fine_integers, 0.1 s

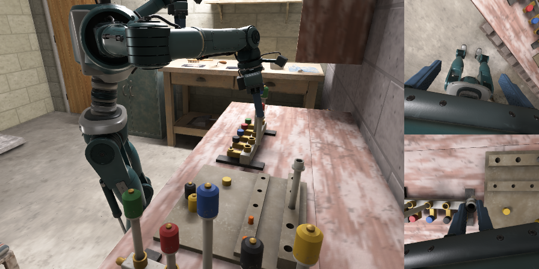R 448 -406 201, 24 -10 -97, -37 -93 0, 19. L 301 59 389, 0 0 -100, 0 -100 0, 110. Base. Camera 96 -1094 458, 23 89 -40, 97 -25 0
44795,-40604,20086,30098,-5827,3933,1949,30092,5921,38936,31413,5,2,11000,0,0,0

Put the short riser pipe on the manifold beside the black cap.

46205,-35131,20287,30628,-4026,4012,0,30129,5950,38938,31408,8,-6,11000,7,1,1
